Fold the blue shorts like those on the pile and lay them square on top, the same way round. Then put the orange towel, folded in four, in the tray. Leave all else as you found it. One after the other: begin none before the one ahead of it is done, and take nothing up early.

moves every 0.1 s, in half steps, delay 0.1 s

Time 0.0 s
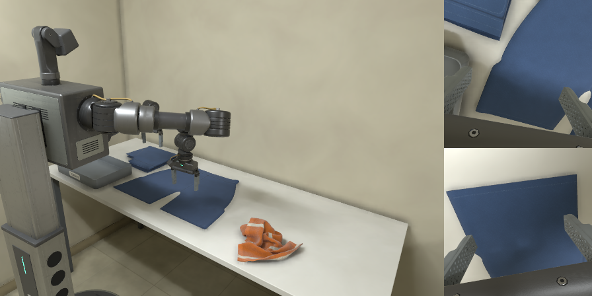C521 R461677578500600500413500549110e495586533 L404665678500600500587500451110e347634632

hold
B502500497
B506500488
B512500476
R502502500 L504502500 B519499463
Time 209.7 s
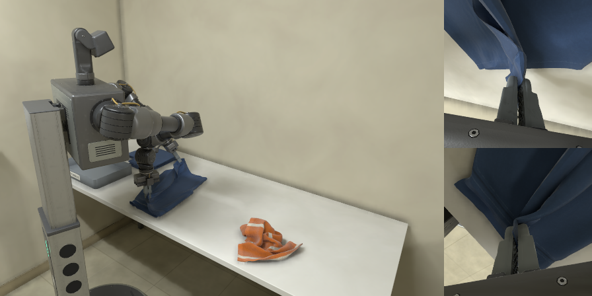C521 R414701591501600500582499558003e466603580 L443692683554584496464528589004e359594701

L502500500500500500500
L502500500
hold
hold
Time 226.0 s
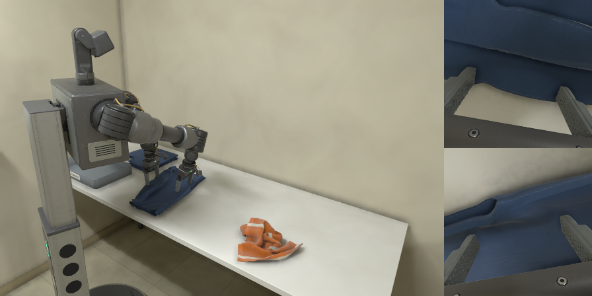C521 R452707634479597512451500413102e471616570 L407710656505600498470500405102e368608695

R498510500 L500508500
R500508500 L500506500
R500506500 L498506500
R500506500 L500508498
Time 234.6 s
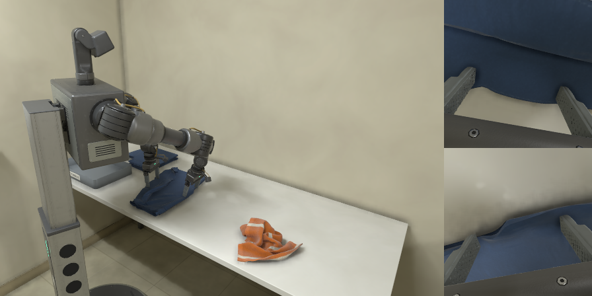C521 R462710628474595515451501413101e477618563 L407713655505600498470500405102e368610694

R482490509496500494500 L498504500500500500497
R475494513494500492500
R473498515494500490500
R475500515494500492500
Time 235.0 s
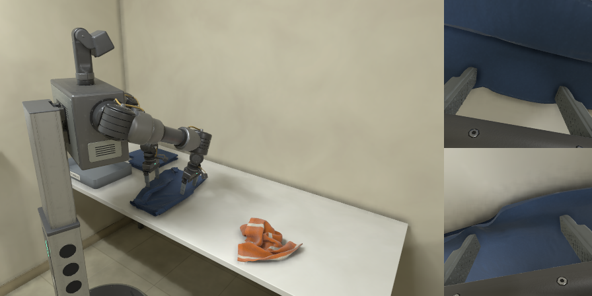C521 R458709630479597512451501413101e476617565 L407713655505600498470500405099e367610694

R480506511496500492500
R486510507496500494500
R492514506498500496500 L500504500500500500503
R496514504498500496500
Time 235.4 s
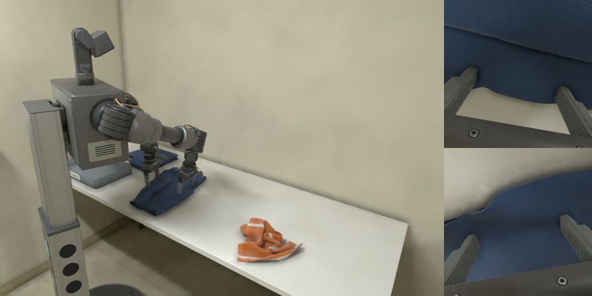C521 R454710633484598509451500413101e470617571 L407713655505600498470500405099e367610694

R496510502
hold
hold
hold
hold
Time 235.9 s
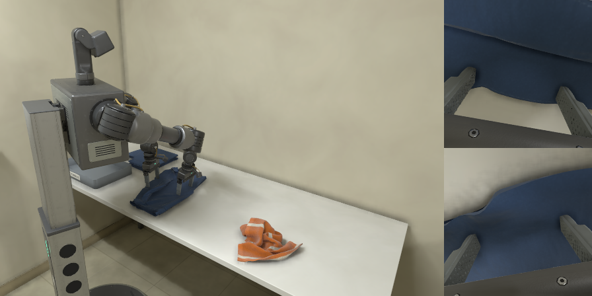C521 R454711633485599509451501413101e468618572 L407713655505600498470500405102e367610694

hold
R500502500
hold
R500504500
hold
R500504500
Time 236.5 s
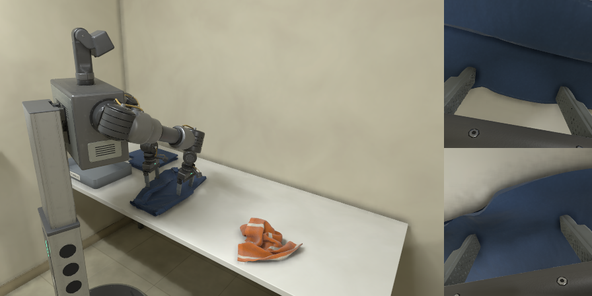C521 R454712633485599509451501413101e468618572 L407713655505600498470500405102e367610694

hold
R500504500
R502502498
R506504496
R508504496
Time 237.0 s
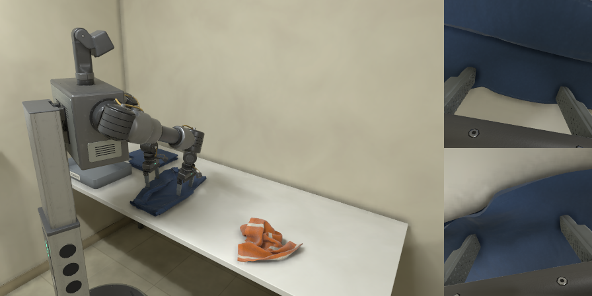C521 R454712633485598509451501413101e468618572 L407713655505600498470500405102e367610694

R510504494
R512504494 L500504500500500502497
R512504494
R512504494
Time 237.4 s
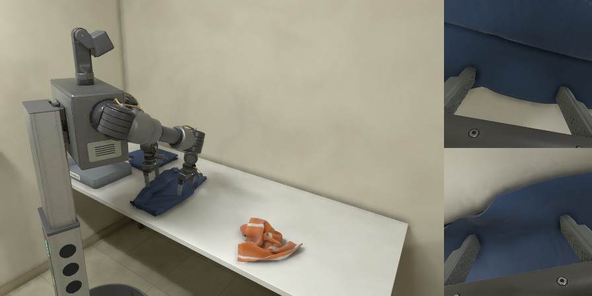C521 R455712632485598509451501413101e469618571 L407713655505600498470500405102e368610694

L498504500500500500500
hold
R504504498
hold
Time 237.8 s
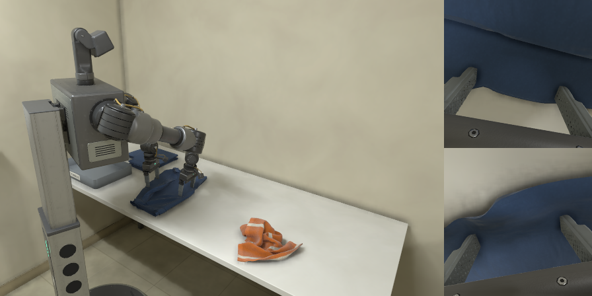C521 R456712632485598509451501413101e470618571 L407713655505600498470500405099e368610694

hold
L500504500500500500503
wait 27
L498492500
L498482500500502500500
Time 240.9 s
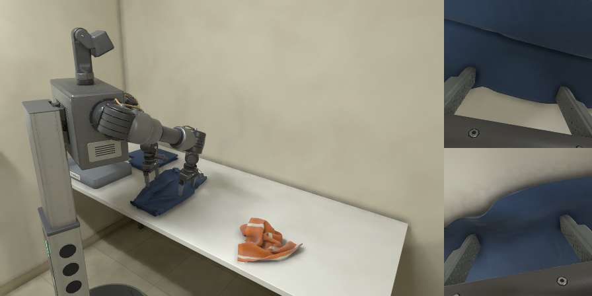C521 R456712632485598509451501413101e470618571 L407713655505600498470500405101e368610694

L502468500500504500497
L504462498500506502500
L510460496500506500500
L516468493500506500500
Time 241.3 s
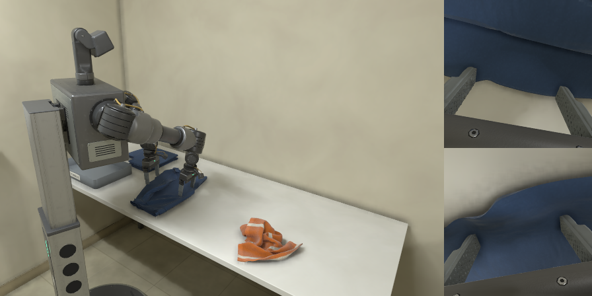C521 R456712632485598509451500413101e470618570 L407706655505600498467500406099e368606695

L531472487500506500500
L543478482500508502500
L553482478500508500500
L557490476500508500503e557492474
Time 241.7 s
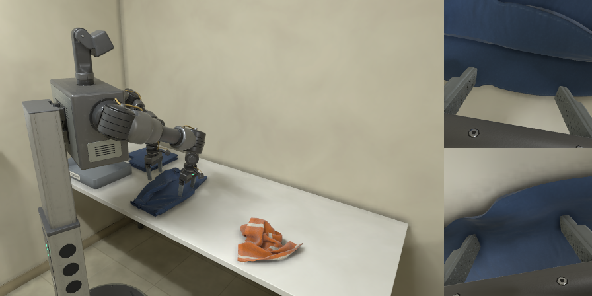C521 R456712632485598509451500413101e470618571 L414701652505600498463500407099e375603693

L557498476500506500500e557494472
L555504476500506500500
L553508476500506500500
L553512478
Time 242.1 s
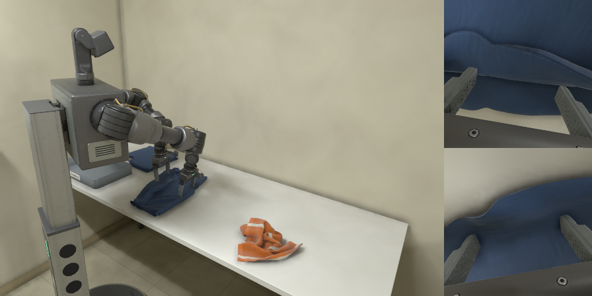C521 R456712632485598509451500413101e470618571 L424701648505600498459500409099e384602689

L545516484500504500500
L534522489500504500500
L522530493
L512536496
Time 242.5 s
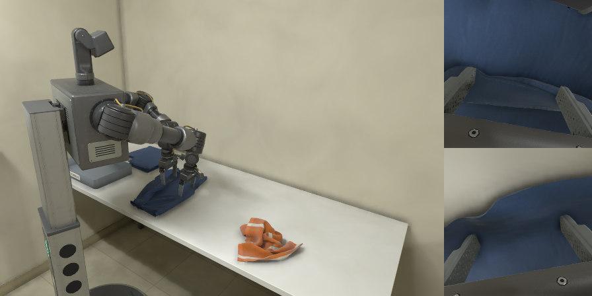C521 R456712632485598509451501413101e470618571 L433705644504600498456500410102e392606682

L506534500
L504528502
L502516502
hold
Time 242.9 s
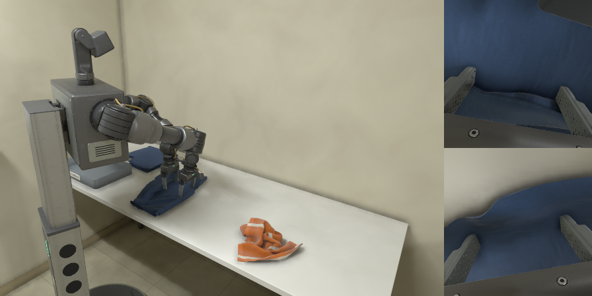C521 R456712632485598509451500413101e470618571 L435711644504600497456500410102e392610680

L500500500500500500497
hold
hold
hold
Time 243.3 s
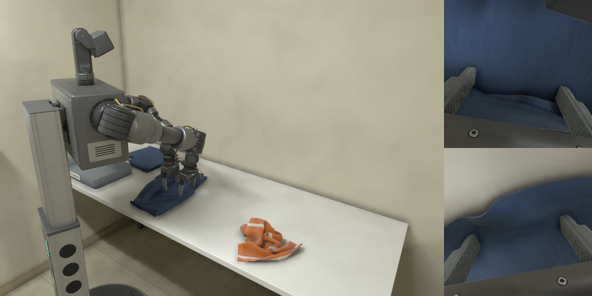C521 R456712632485598509451500413101e470618571 L435711644504600497456500410099e392610680

hold
L496500502
L492502506
L484502509500498500503
L480502511
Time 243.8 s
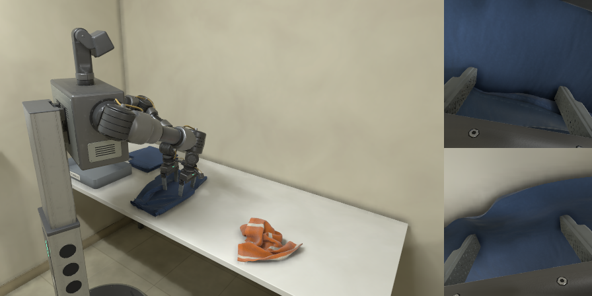C521 R456712632485598509451500413101e470618571 L434711645504600497456500410099e392610681

L475502513500498500500
L473502515500498500500
L471500517500496500497e477494517
L471500515500494500500e477492517
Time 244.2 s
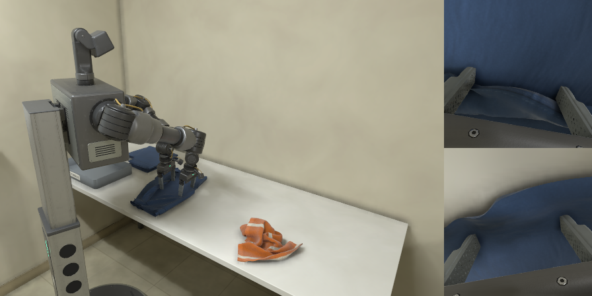C521 R456712632485598509451500413101e470618571 L428712648505600498457500410102e387610684

L473500515500494500500
L473502515500494500500
L471500517
L471500515500496500500
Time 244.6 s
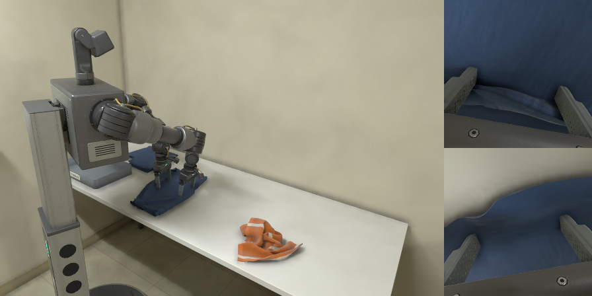C521 R456712632485598509451500413101e470618571 L422711651505600498461500408099e381609688

L471500515500494500500
L473500515
L473500515500496500503
L473500515500496498500
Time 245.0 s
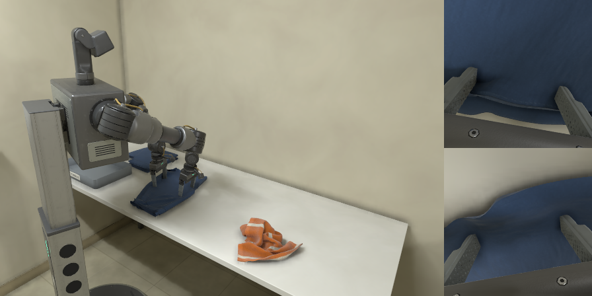C521 R456712632485598509451500413101e470618571 L416711654505600498464500407101e375609691

L473500515
L471500517500498498497
L473500517498498498490
L471500517498496498500
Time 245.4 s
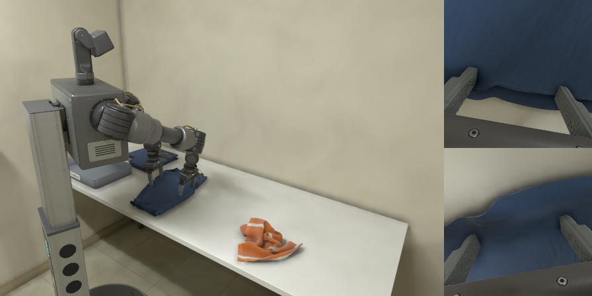C521 R456712632485598509451500413101e470618571 L410711658507600498466500406092e368609695

L475500515500496498510
L478500511
L484500509500498500500
L488500506
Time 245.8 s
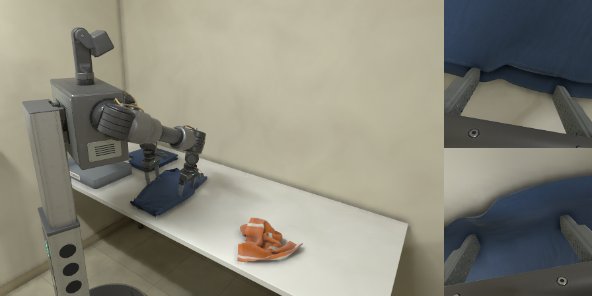C521 R456712632485598509451500413101e470618571 L406711660508600498468501405102e362608697

hold
L498502500
Le502494502
hold
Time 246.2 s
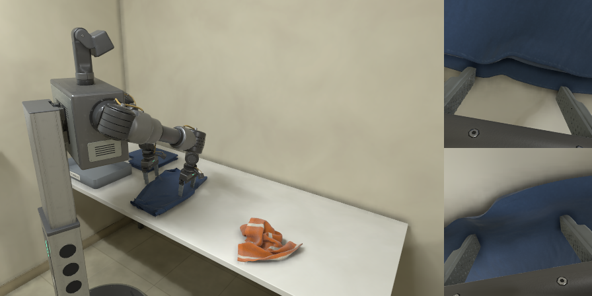C521 R456712632485598509451500413101e470618571 L405711661508600498468500405102e361608697

hold
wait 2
L502492500
L502484502
L502474502
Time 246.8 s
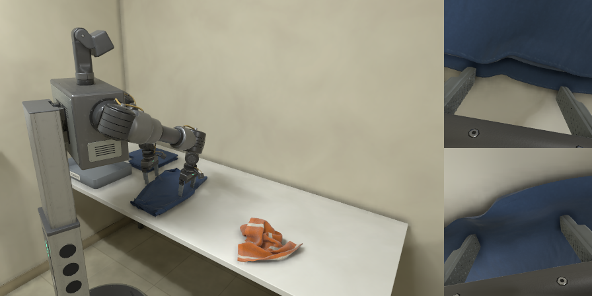C521 R456712632485598509451500413101e470618571 L405711661508600498468500405102e361608697

L502470502
L504474504498498500500
L508482504
L516488505496496502500
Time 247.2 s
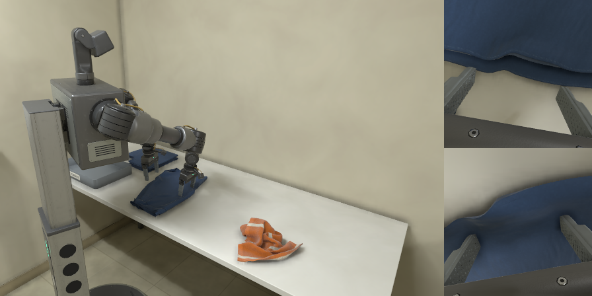C521 R456712631485598509451501413101e470618571 L405705661508600497469500405102e360604698

L526490501496496502500
L534494499496496504500e532490493
L540494498496496504500
L546496498496494502500
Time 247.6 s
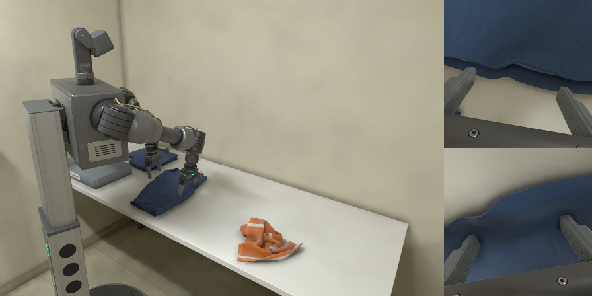C521 R456712632485598509451500413101e470618571 L411703661506600494472496404102e366602697

L548496498496494502500
L544498500494494502500
L542498500496496502500
L536504499498496502500
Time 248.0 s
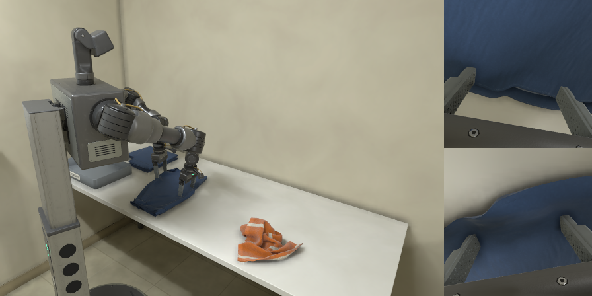C521 R456712632485598509451500413101e470618571 L420703661505599491476493403102e373602695

L534510499498494502500
L532522501498492500500
L530530503500492500500
L524532505500494500500
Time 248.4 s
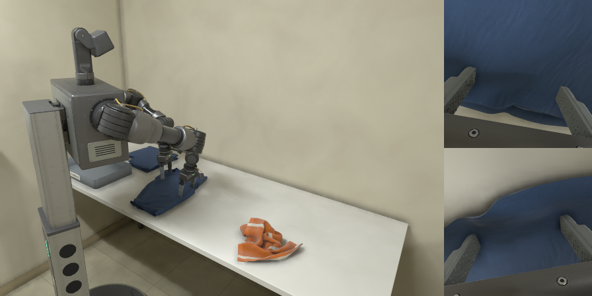C521 R456712632485598509451501413101e470618571 L427706661505599490480491402102e378605691

L520526509500494500500
L511514516
L503506524
L493502534
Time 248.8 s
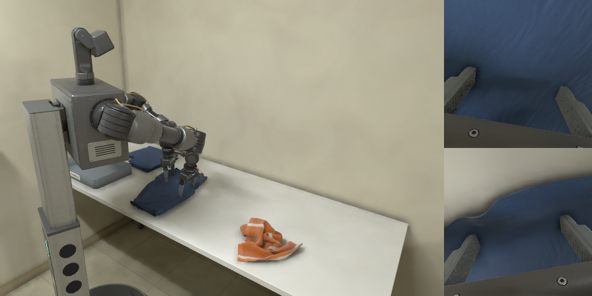C521 R457712632485598509451500413101e470618571 L430710663505599490483491402102e380608689

L488502538e484490511
L486500539e481486513
L488500538
L488500538
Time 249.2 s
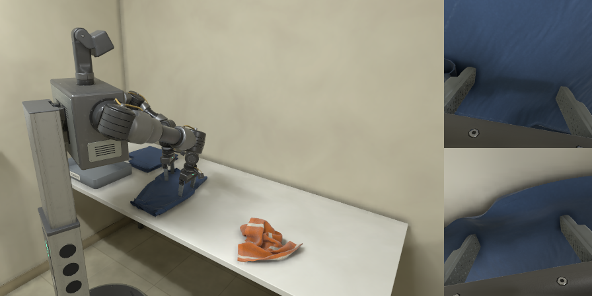C521 R456712632485598509451500413101e470618571 L428710670505599490483491402102e377606691

L489502536
L489502536
L491500536
L491500536
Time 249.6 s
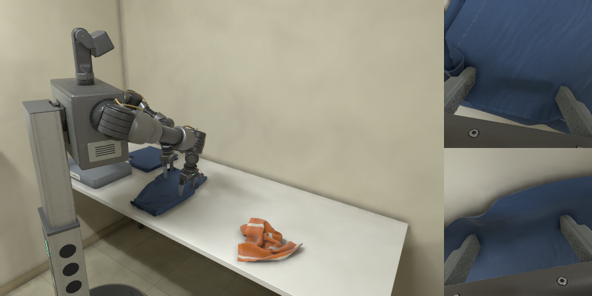C521 R456712632485598509451501413101e470618571 L426710678505599490483491402101e374605693

L489500536
L486502537
L486502541
L488502542
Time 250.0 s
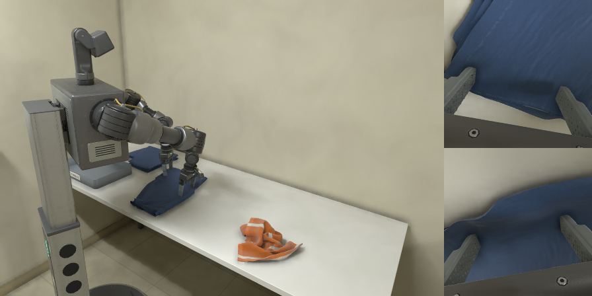C521 R457712632485598509451501413101e470618571 L424710685505599490483491402102e371605695

L488500542
L488500542
L488500538
L489500530
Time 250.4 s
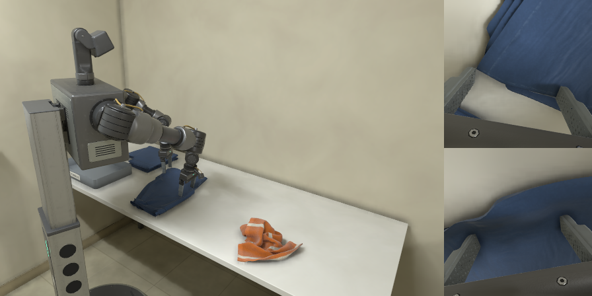C521 R457712631485598509451500413101e470618571 L421711695505599490483491402102e369604696

L489498522
L492490512e492486506
L492482504e490480508
L494472500
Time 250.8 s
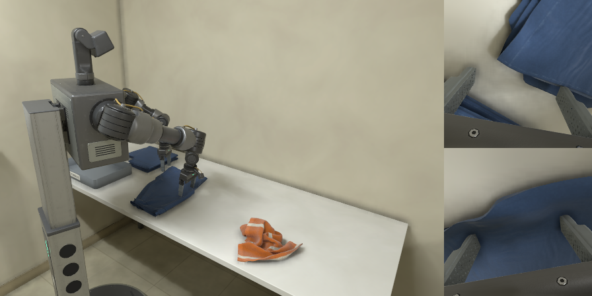C521 R457712632485598509451500413101e470618571 L419710699505599490483491402102e367603696

L492470496
L494472496
L496478494
L498488496
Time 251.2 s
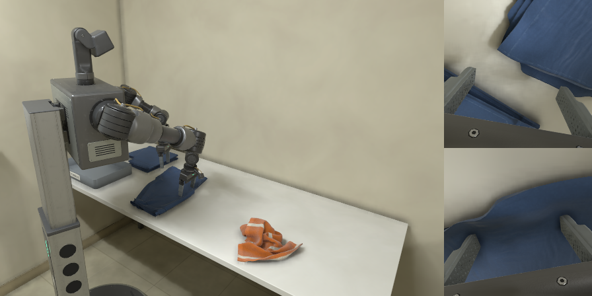C521 R456712632485598509451500413101e470618571 L418704698505599490483491402102e364598699

hold
hold
L496498488502502498497
L491496476504504498492
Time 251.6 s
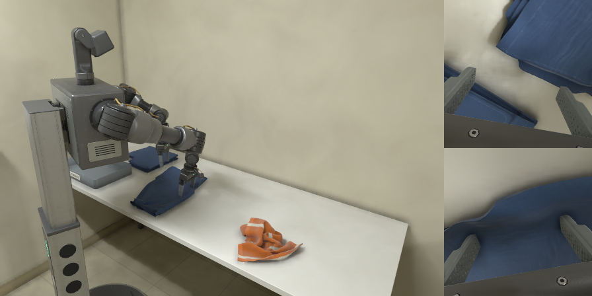C521 R457712632485598509451500413101e470618571 L417703698505599490483491402102e364598699

L486494459504506498500
L482494449506510500485
L480496439506512498500
L481498431508512498494
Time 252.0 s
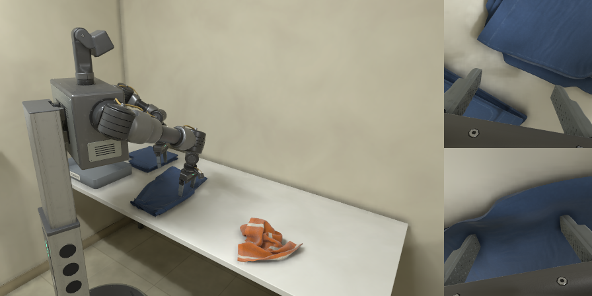C521 R457712632485598509451500413101e470618571 L414701689506600494478495403087e360597700

L479500429506512498500e502498500
L479502427506514500493e508502498
L483506431504514500500e516512493
L487514429502514502495e520518491
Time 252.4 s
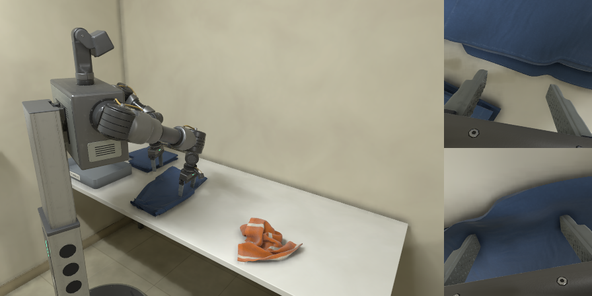C521 R457712631485598509451500413101e470618571 L410701676507600498470500405074e360598700

L489522433500514502500e527522487
L488524439500512502497
L492520454500508502500
L495516468500506502500
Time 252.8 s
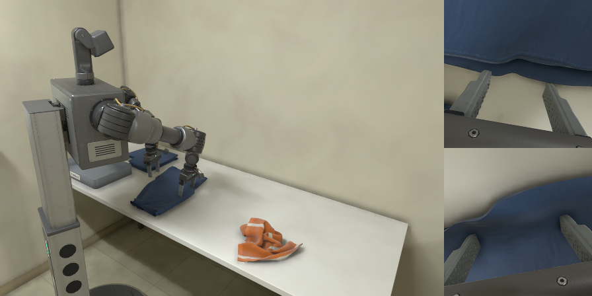C521 R457712631485598509451500413101e470618571 L407705663506600498461501408066e365602698

L499510482
hold
hold
hold
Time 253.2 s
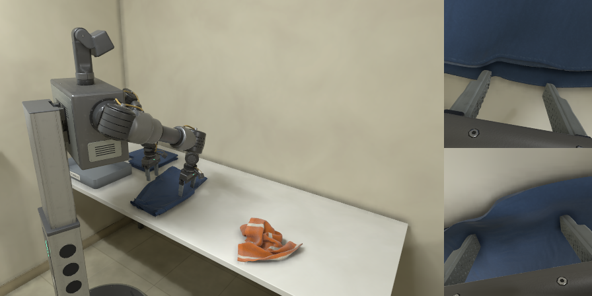C521 R457712632485598509451500413101e470618571 L406707658505600498459500409066e367604696

L502502500
L506506498
L506512496500498502500
L506516496500496502500
L504518498502496502500
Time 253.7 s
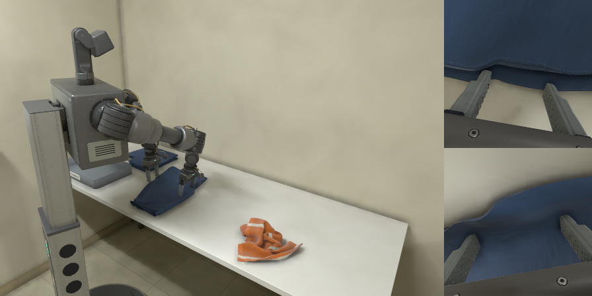C521 R457712631485598509451500413101e470618571 L407710658504600498460500408066e368606695

L504518500
L502516500
L500512500
hold
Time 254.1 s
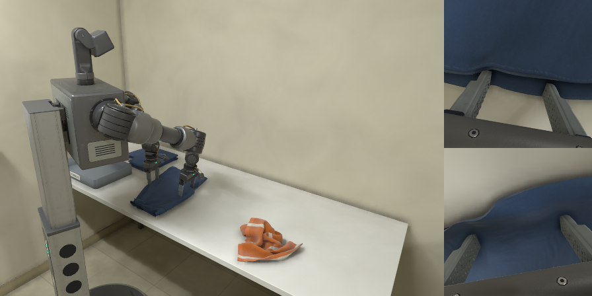C521 R457712632485598509451500413101e470618571 L408713658503600499461501408066e369608694

hold
hold
L502502500
R502506500498500496500 L502504500
R502506500496500494500
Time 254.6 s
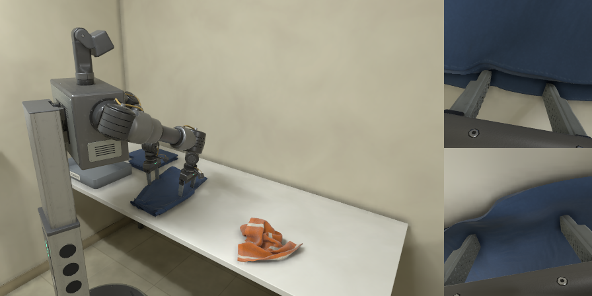C521 R457712632486599509451500413101e469618571 L408713658504600499461501408066e369609694

R502506500496500494500 L500504500
R502508500496502494500
R502508500496502494500
R502506500496500494494 L500506500500500502497
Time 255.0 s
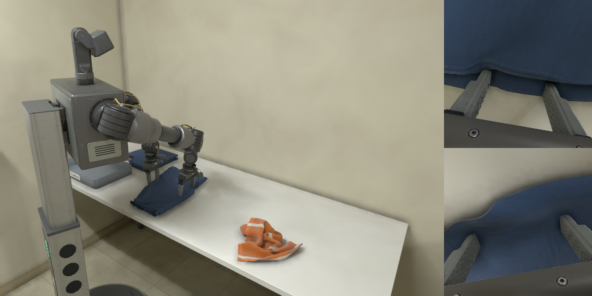C521 R457713632490599506450500413101e467617573 L408713658504600499461501408066e369609694

L500506500498500502497
hold
hold
R502508498500500500495 L500504500500500500496
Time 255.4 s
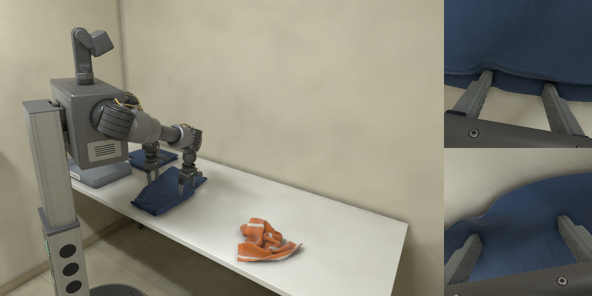C521 R457713632491600505451500413096e466617574 L408713658504600499461500408063e369609694

L500506500
hold
R502506500
R502506500500500500495 L500506500500500502497
hold
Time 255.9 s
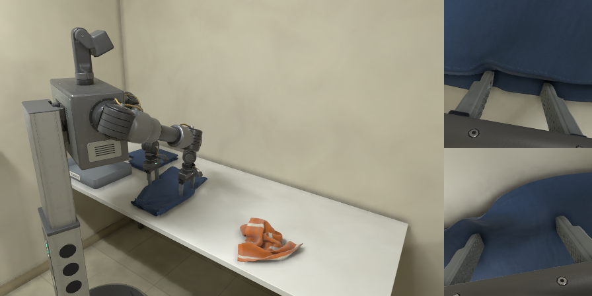C521 R457713632491599505451500413091e466617574 L408713658504600499461501408059e369609694

R502508498
hold
R502508500500500500495 L500506500498500500497
hold
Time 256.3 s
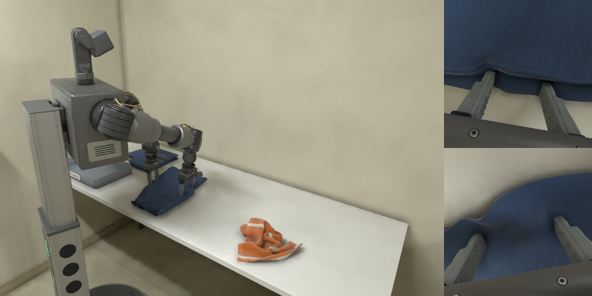C521 R457713632491599505451500413083e466617574 L408713657504600499461501408054e369609694

R502506500
L500506500500500502500
R502508500500502500494 L500506500500500502496
hold
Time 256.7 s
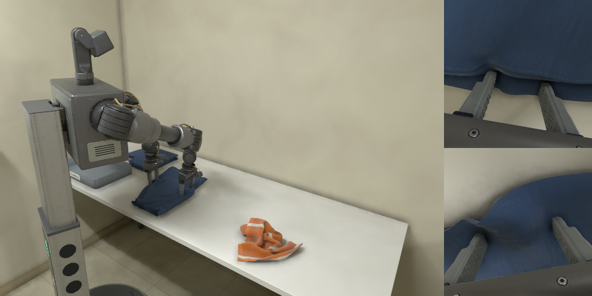C521 R457713632491599505451500413082e466617574 L408713657504600499461501408054e369609694

hold
hold
R502506498500500500496 L498506500500500502497
hold
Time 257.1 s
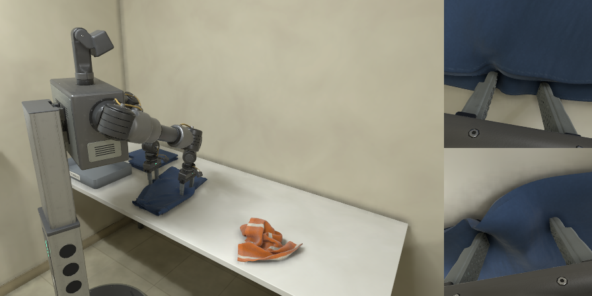C521 R457713632491599505451500413074e466617574 L408713657504600499461501408048e369609694

R502508500
hold
R502508498500500500494 L498506502498500500497
L500506502498500500497
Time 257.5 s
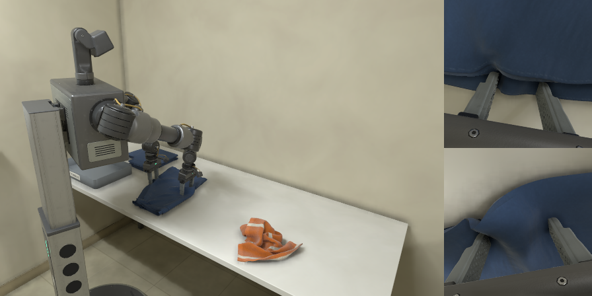C521 R457713632491599505451500413069e466617574 L408713657504600499461501408046e370609694

hold
hold
R502506500500500500495 L498506500500500502497
R502508500
